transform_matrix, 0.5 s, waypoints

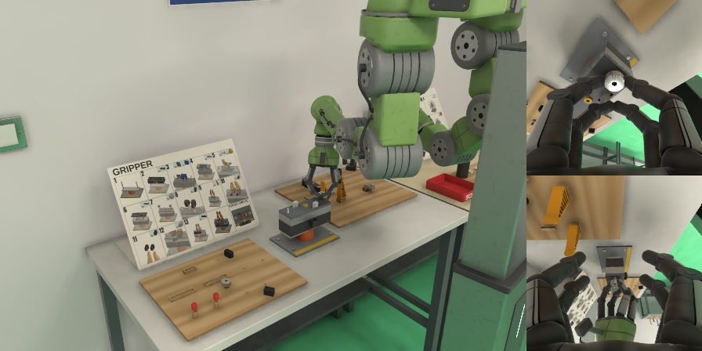R 416 -206 190, 6 45 -89, -99 13 0, 72, tips 19 -44 146, 18 44 146, -18 44 146, -18 -44 146. L 427 -35 143, -11 17 -98, -83 -55 0, 19, tips 19 18 146, 18 -18 146, -18 -6 142, -18 5 142. Base. Camera -383 977 762, 67 -63 -40, -69 -72 -2
right matrix: -0.113 -0.992 0.057 0.416 -0.884 0.127 0.450 -0.206 -0.453 0.000 -0.891 0.190; gripper: 0.072; thumb: 0.019 -0.044 0.146; index: 0.018 0.044 0.146; middle: -0.018 0.044 0.146; ring: -0.018 -0.044 0.146
left matrix: 0.541 -0.833 -0.113 0.427 -0.815 -0.553 0.174 -0.035 -0.207 -0.002 -0.978 0.143; gripper: 0.019; thumb: 0.019 0.018 0.146; index: 0.018 -0.018 0.146; middle: -0.018 -0.006 0.142; ring: -0.018 0.005 0.142
base: 0.000 0.000 0.000

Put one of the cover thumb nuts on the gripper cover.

right matrix: -0.113 -0.992 0.057 0.416 -0.885 0.127 0.449 -0.206 -0.453 0.001 -0.892 0.190; thumb: 0.019 -0.043 0.146; middle: -0.018 0.043 0.146; ring: -0.018 -0.043 0.146
left matrix: 0.380 -0.922 -0.080 0.429 -0.901 -0.388 0.192 -0.033 -0.208 -0.001 -0.978 0.142; gripper: 0.005; thumb: 0.018 0.007 0.143; index: 0.018 -0.003 0.141; middle: -0.018 0.000 0.140; ring: -0.018 0.000 0.140
